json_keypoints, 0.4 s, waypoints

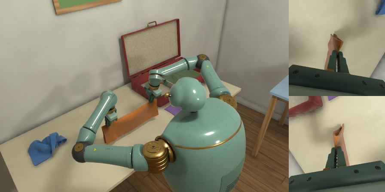R 524 -123 200, 24 -1 -97, -97 0 -24, 4. L 525 206 201, 24 2 -97, 97 0 24, 5. Base. Camera -336 626 1037, 64 -52 -57, -65 -76 -4
{"right": {"points": [494.7, -121.9, 316.8, 535.2, -123.0, 203.3, 511.9, -123.0, 197.5]}, "left": {"points": [495.9, 203.6, 317.7, 537.3, 205.8, 204.4, 512.5, 205.9, 198.2]}, "base": [0.0, 0.0, 0.000]}

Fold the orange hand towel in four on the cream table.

{"right": {"points": [493.3, -120.6, 317.9, 532.8, -122.0, 204.1, 512.2, -121.9, 198.9]}, "left": {"points": [495.2, 204.7, 318.2, 537.3, 206.2, 205.0, 511.2, 206.3, 198.5]}, "base": [0.7, -14.2, -0.002]}
